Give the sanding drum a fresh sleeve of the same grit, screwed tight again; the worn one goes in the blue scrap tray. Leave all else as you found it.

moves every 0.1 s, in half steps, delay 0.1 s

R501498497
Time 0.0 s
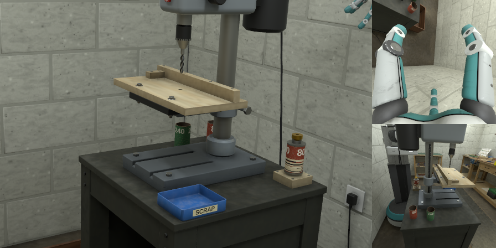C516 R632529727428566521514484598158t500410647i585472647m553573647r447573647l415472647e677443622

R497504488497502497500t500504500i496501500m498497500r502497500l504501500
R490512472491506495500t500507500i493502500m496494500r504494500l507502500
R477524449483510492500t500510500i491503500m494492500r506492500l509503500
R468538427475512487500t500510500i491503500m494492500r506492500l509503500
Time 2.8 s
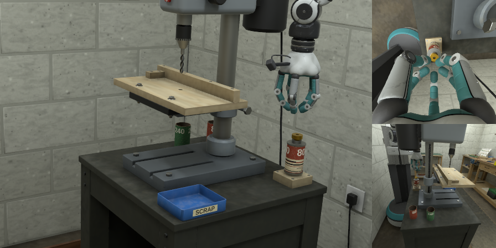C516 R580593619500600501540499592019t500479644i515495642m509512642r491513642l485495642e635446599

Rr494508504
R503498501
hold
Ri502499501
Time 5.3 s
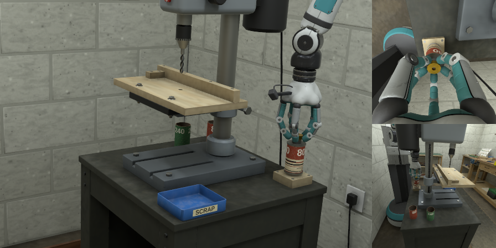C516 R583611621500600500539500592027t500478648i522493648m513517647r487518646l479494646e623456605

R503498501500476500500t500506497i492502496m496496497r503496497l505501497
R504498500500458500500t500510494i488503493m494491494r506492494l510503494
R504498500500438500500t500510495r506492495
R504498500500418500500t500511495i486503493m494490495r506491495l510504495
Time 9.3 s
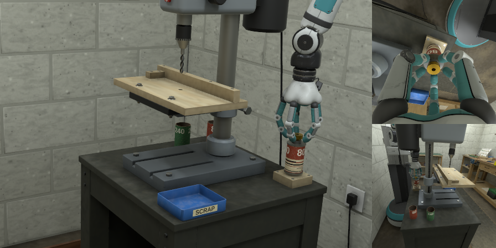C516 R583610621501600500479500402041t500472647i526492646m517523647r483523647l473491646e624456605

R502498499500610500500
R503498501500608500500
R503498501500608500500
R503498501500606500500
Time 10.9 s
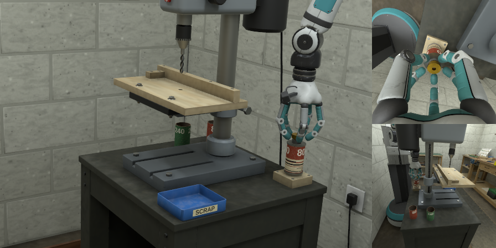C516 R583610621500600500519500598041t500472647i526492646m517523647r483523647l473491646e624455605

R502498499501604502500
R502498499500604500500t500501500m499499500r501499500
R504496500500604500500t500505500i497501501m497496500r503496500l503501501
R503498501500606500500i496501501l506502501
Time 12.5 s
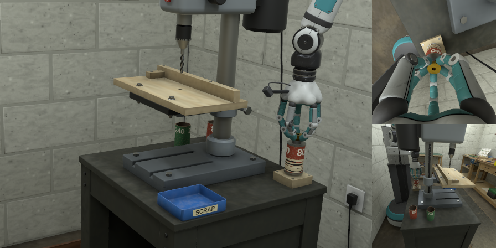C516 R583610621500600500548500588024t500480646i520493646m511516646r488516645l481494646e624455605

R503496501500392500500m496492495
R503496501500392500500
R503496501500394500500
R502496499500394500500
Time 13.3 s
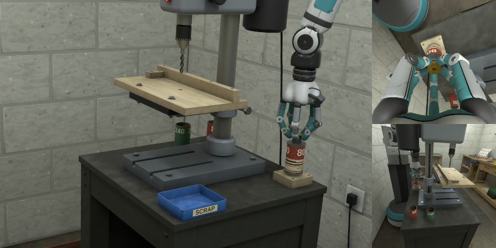C516 R583610621500600500412500547024t500480646i520493646m512516645r488516645l481494646e624455605

R502496499500394500500
R502496499500392500500
R502496499500392500500
R502496499500394500500
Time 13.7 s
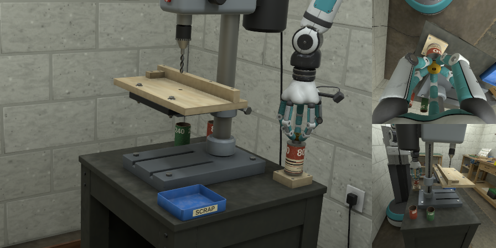C516 R583610621500600500404500470024t500480646i520493646m512516645r488516646l481494646e624455605

R504496498500394500500
R504496498500392500500
R504496498500392500500
R504496500500392500500
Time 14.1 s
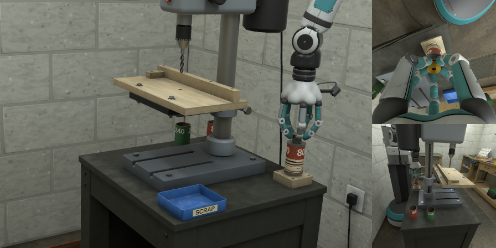C516 R583610621500600500453500411024t500480646i520493646m512516645r488516646l481494646e624455605

R504496500500392500500
R504496498500394500500
R504496498499394498500
R504496500500392500500t500504498i493502497m497495498r505497498l507502497
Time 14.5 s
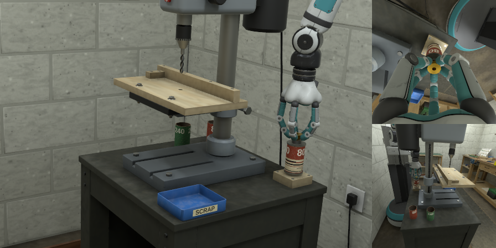C516 R583610621500600500530500405024t500480646i520493646m512516645r488516646l481494646e624455605

R504496500500392500500t500501500i499501500m499499500r501499500l501500500
R504496500500406500500t500499500i501500500m500501500r500501500l499500500
R504498500500446500500r500501500
R503498501500482500500t500499499i501500499m501501499r500501499l499500499
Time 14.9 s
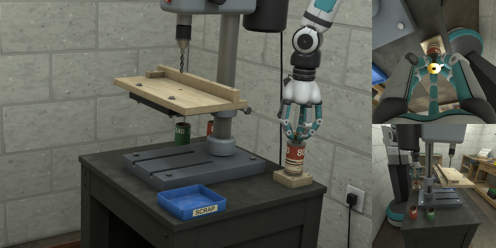C516 R583610621500600500580500440027t500478646i521493647m512518646r487517646l480493647e624455605

Rr500501499
Rt500496500i504499500m503503500r498504500l496499500
Rt500495500i505498500m504504501r496506500l494498500
Rt500495500m503504501r497505500
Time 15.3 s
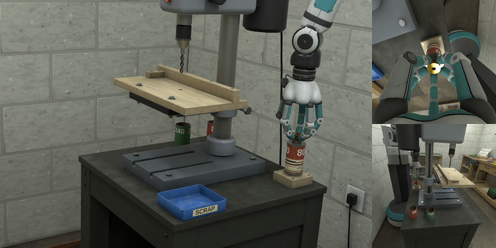C516 R583610621500600500581500441034t500475646i524492646m514520645r485520646l477493646e624455605

R503498501500502500500t500497501m502503501r498503501
R502498499500512500500t500498501i502500501
R502498499500530500500
R503498501500562500500
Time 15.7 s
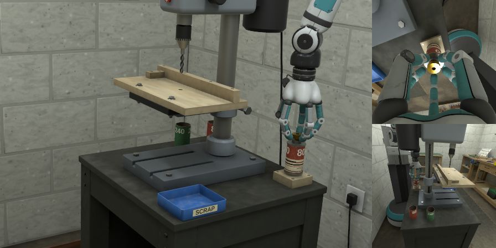C516 R583610621501600500574500433040t500472647i527491647m516522646r483523647l473492646e624455605

R503498501500590500500
R503498501501604502500
R503498501501608502500
R502498499500610500500
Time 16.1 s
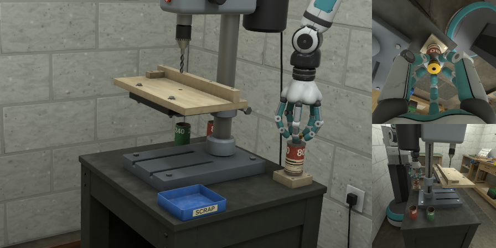C516 R583610621500600500512500401040t500472647i527491647m516522646r483523647l473492646e624455605

R502498499500610500500
R503498501500610500500
R503498501500610500500
R503498501500608500500
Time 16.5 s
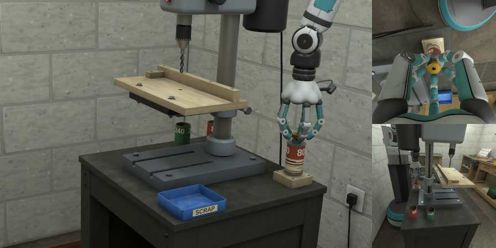C516 R583610621501600500436500423040t500472647i527491647m516522646r483523647l473492646e624455605

R502498499500606500500
R502498499501604502500
R503498501501604502500
R504498500498606501500
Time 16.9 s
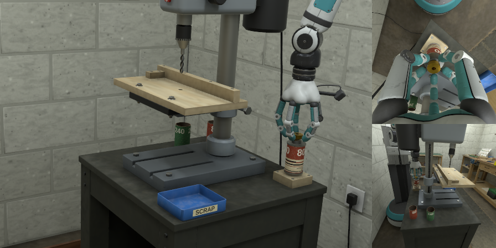C516 R583610621500600500401500490040t500472647i527491647m516522646r483523647l473492646e624455605

R504498500498606501500
R503500501500604500500
R503500501500604500500
R502498499500604500500
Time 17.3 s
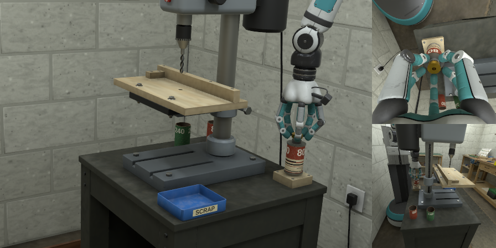C516 R583610621500600500422500562040t500472647i527491647m516522646r483523647l473492646e624455605

R503498501500604500500
R503498501500604500500
R503498501500606500500
R502498499500606500500
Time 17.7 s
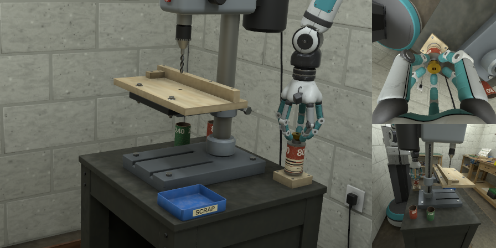C516 R583610621500600500488500599040t500472647i527491647m516522646r483523647l473492646e624455605

R502498499501604502500
R503498501501604502500
R504498500500606500500
R504498500500606500500t500502500i497501500m499498500r502498500l502500500
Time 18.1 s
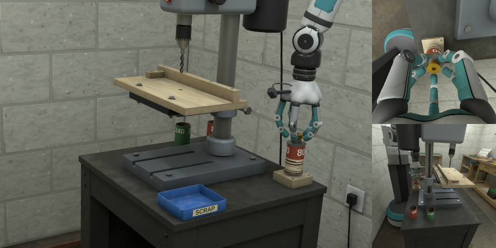C516 R583610621500600500561500580040t500472647i527491647m516522646r483523647l473492646e624455605

R502498499500604500500t500505500i495502500m498496500r503496500l505501500
R502498499500604500500t500505500i494502500m497496500r503496500l505502500
R503498501500604500500t500505500i494502500m497496500r503495500
R503498501501598502500t500505500i494502500m497496500r503495500l504502500
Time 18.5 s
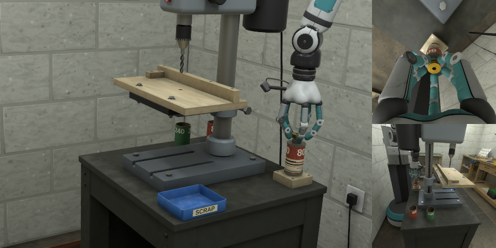C516 R583610621501600500599499515031t500477647i522493647m514519647r486519647l478493646e624455605

R503498501501562502500t500504500m497496500r503496500l504501500
R502498499500516500500t500501499i496501498m498498499r502498498l502500499
R502498499500460500500t500504497i492502495m496495496r504494496l507501496
R503500501500416500500t500507496i488504493m493491494r506491494l511503494
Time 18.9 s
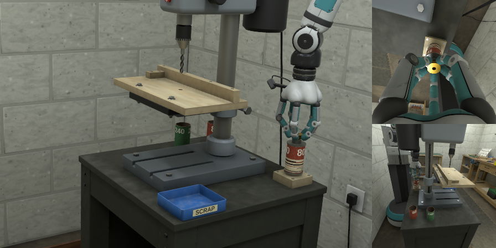C516 R583610621500600500600500500025t500479646i520494647m512517646r488516646l480493646e624455605

R503498501500396500500i489503494m494492495r506493495l509503495
R502496499500394500500i488502494m495492495r507493495l510504495
R502496499500394500500t500506497
R504496500500394500500
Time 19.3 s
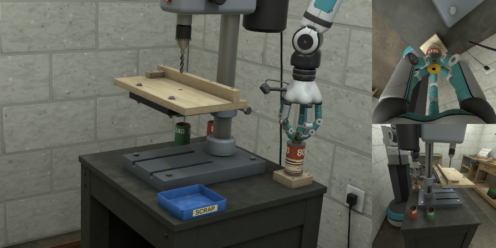C516 R583610621500600501572500569023t500480646i519495646m512516646r488516646l480494646e624455605

R503496501500392500500
R503496501500392500500
R503496501500394500500
R502496499500394500500
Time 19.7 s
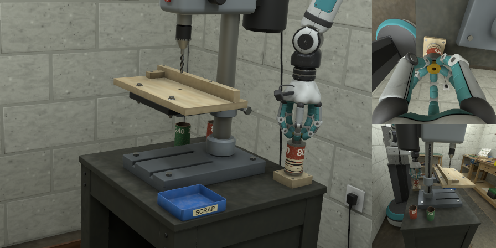C516 R583610621500600500502500600023t500480646i519494646m512516646r488516646l480494646e624455605

R502496499500392500500
R503496501500392500500
R503496501500394500500
R503496501500394500500
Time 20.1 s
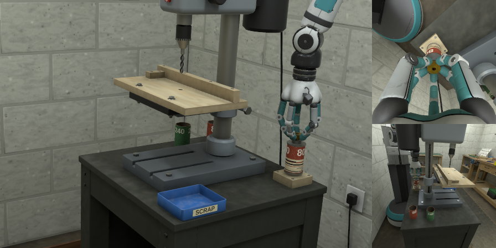C516 R583610621500600500430500572023t500480646i519494646m512516646r488516646l480494646e624455605

R503496501500394500500
R503496501500392500500
R503496501500392500500
R503496501500394500500
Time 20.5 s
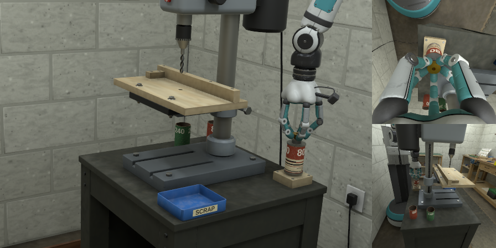C516 R583610621500600500400500501023t500480646i519494646m512516646r488516646l480494646e624455605

R503496501500394500500i488501494l510503495
R503496501500392500500
R502496499500392500500
R502496499500394500500
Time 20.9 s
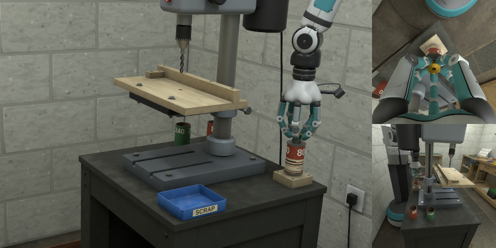C516 R583610621500600500429500430023t500480646i519494646m512516646r488516646l480494646e624455605

R503496501500394500500
R503496501500392500500
R503496501500392500500
R503496501501394502500
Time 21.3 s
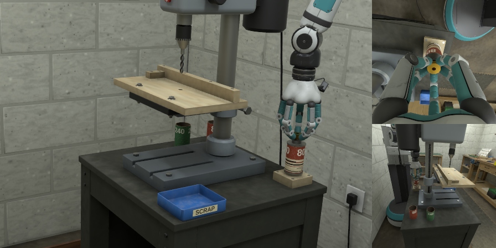C516 R583610621501600500499500400023t500480646i519494646m512516646r488516646l480494646e624455605

R503496501501394502500i489501494r506494496l509503495
R503496501500394500500t500503499i495500498m498497498r503497498l504501498
R502496499500394500500t500499500i501500500m500501500r499500500l500499500
R502496499500420500500
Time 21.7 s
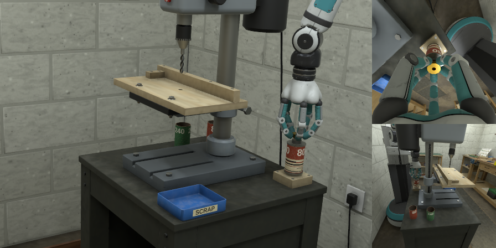C516 R583610621500600500570500428025t500480646i520494647m512517646r488516646l480494646e624455605

R503498501500462500500t500499500m500501500r500501500l499500500
R503498501t500499500i500499500m501500500r500501500l499500500
Rt500498500i501498500m502501500r500502500l497500500
Rt500495500i506497500m503504500r497505500l495499500
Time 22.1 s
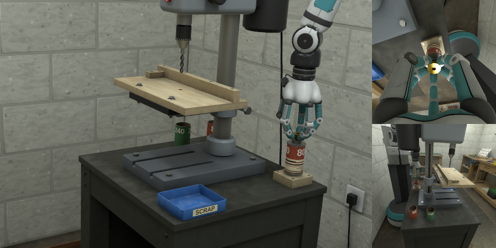C516 R583610621500600501581500441028t500478646i522494647m513518646r486517646l478493646e624455605

Rt500495500i506497499m503504500r497505500
Rt500496500m503504500
R504498500500502500500t500497501i502499500l498499501
R504498500500512500500m501502501
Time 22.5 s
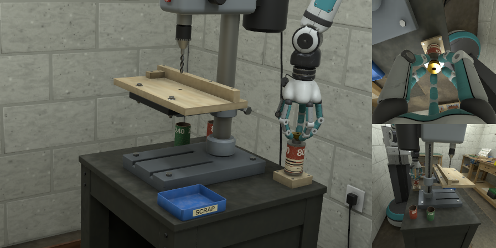C516 R583610621500600501580500441039t500473646i527491646m516522646r483522646l474492646e624455605

R502498499500532500500r500501500
R502498499500566500500
R503498501500592500500
R503498501500604500500
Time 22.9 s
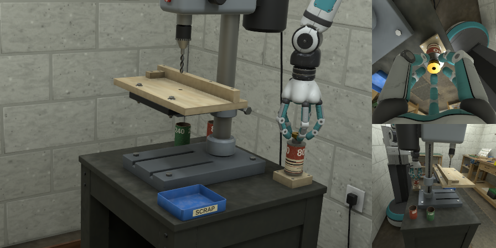C516 R583609621501600500548500412041t500471647i527491647m517523647r483523646l473491647e624455605

R503498501501608502500
R502500499501610502500
R502498499500610500500
R503498501498610501500
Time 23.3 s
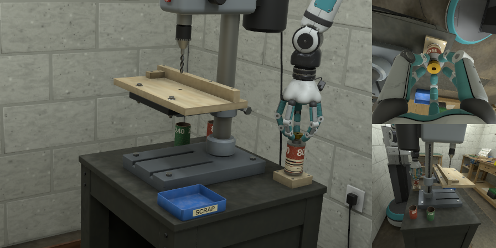C516 R583610621501600500470500405041t500471647i527491647m517523647r483523646l473491647e624455605

R503498501500610500500
R503498501500608500500
R502498499500606500500
R503498501500604500500
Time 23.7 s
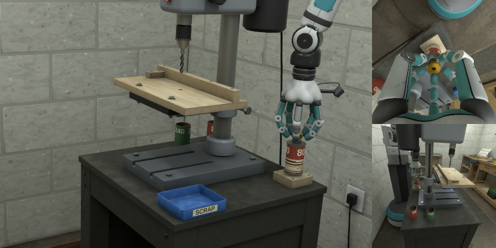C516 R583609621500600500411500455041t500471647i527491647m517523647r483523646l473491647e624455605

R503498501500604500500
R503498501500606500500
R504498498500606500500
R502498499501604502500
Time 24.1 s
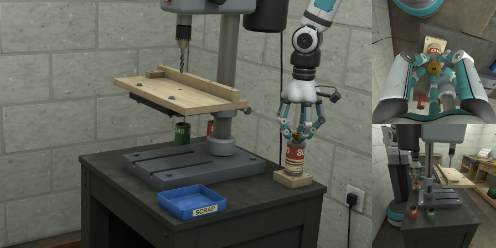C516 R583609621500600500405501530041t500471647i527491647m517523647r483523646l473491647e624455605

R503498501501604502500
R503498501500604500500
R504500500498604501500
R503500501500604500500
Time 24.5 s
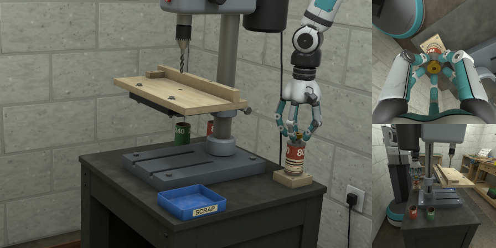C516 R583610621500600500452500588041t500471647i527491647m517523647r483523646l473491647e624455605

R503498501500606500500
R502498499500606500500
R502498499501604502500
R503498501500604500500
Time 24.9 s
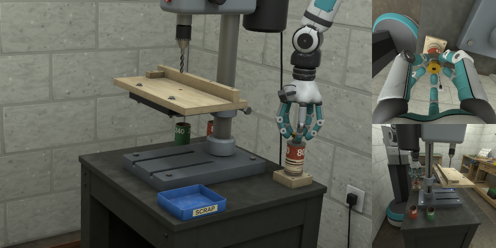C516 R583610621500600500527500596041t500471647i527491647m517523647r483523646l473491647e624455605

R504498500500604500500
R503498501500604500500t500504500i498501500m498497500r501498500l503501500
R502498499501604502500t500506500i494502500m497495500r503496500l505502500
R502498499501606502500t500506500i495501500m497495500r505493501l505502500
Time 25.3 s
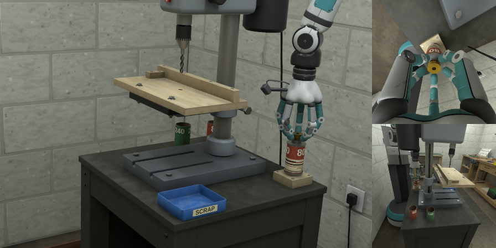C516 R583610621500600500587500550036t500475647i526492647m515521647r484521646l475492647e624455605

R504498500500606500500t500506500i495501500m496495500r503496500l505502500
R503498501500594500500t500505500i495502500m496495500r503496500l505501500
R503498501500558500500t500502499i499501499m499498499r501498499l502500499
R502498499500510500500t500504498i496502498m497496497r504495498l506501497
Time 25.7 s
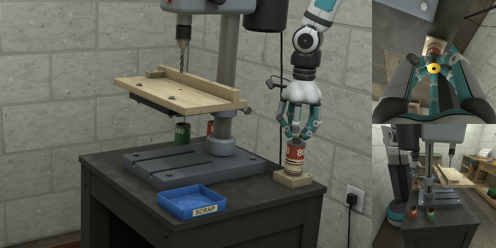C516 R583609621500600500599500489026t500479647i521493647m513517648r488517647l479494647e624455605

R503498501500456500500t500507496i492503495m493492494r506492495l510503494
R503498501500414500500t500509496i489503495m492490494r507490494l512503494
R503498501500396500500t500508495l511504494
R503496501500392500500i490501495
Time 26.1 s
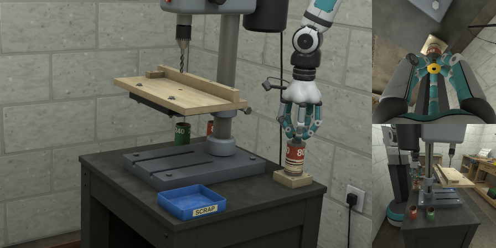C516 R583610621500600500592499539023t500480646i520494646m512516646r488515646l481494646e624455605

R502496499500392500500
R502496499498394501500t500508496r508492494
R502496499498394501500
R503496501500394500500
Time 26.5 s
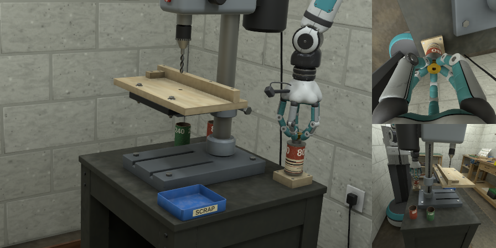C516 R583610621500600500538500593023t500480646i520494645m512516646r488515646l481494646e624455605

R502496499500394500500
R502496499500392500500
R503496501498392501500
R504496498498394501500i490500496
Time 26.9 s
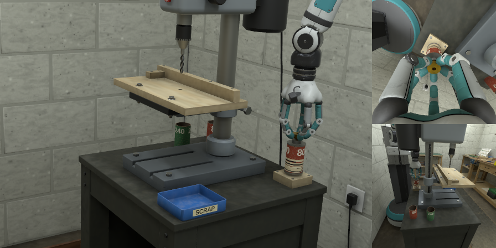C516 R583610621500600500461500592023t500480646i520494645m512516646r488515646l480494646e624455605

R504496498500394500500
R504496498500392500500
R504496498500392500500
R504496498500394500500
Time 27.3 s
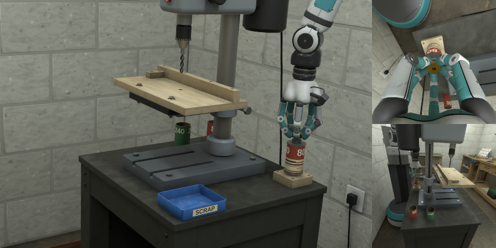C516 R583610621500600500407500537023t500480646i519494646m512516646r488515646l480494646e624455605

R504496498500394500500
R504496500500394500500
R504496500500392500500
R504496500500392500500
